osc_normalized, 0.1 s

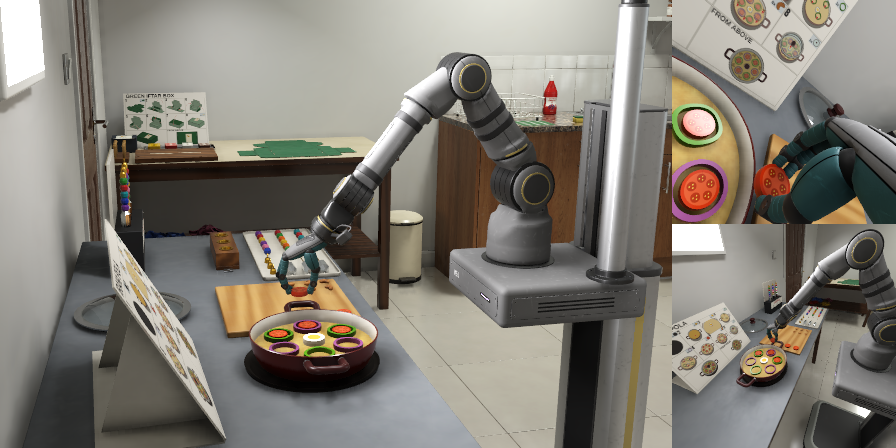R 526 8 913, 0 0 -100, 95 -32 0, 28, tips 13 18 104, 18 59 105, 3 59 105. Base. Camera 782 1509 1424, -21 -95 -24, -98 21 0

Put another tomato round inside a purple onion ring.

[0.052, 0.128, 0.003, 0.007, -0.007, 0.048, 0.67, 0.000, 0.000, 0.000, 0.000, 0.000, 0.000, 0.000, 0.000, 0.000, 0.000, 0.000, 0.000]
